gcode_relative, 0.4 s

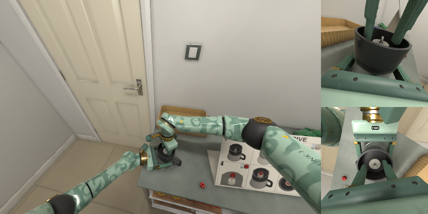R 430 -10 121, 1 0 -100, 86 51 1, 46. L 434 -17 50, 28 -94 -20, -96 -29 1, 94. Base. Head 3 40. Camera 124 5 670, 76 4 -64, 5 -100 0

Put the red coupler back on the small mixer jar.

T1 G91 G1 X-21.9 Y-35.4 Z35.4 A-0.2 B0.6 C41.1 S41.5
T2 G91 G1 X0.0 Y0.0 Z0.0 A0.0 B0.0 C0.0 S84.3
